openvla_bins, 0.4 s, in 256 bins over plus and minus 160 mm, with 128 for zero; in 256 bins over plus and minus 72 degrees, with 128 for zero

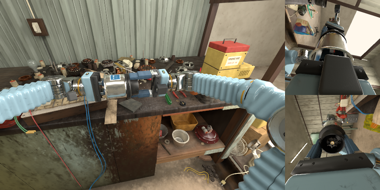R -34 -33 444, -98 10 -16, -3 75 66, 70. L -75 -30 438, 100 -1 6, 2 -85 -53, 21. Camera 416, 0 -82 -57

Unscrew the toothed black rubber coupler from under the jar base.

124 128 128 128 127 128 163 123 128 127 128 128 128 1
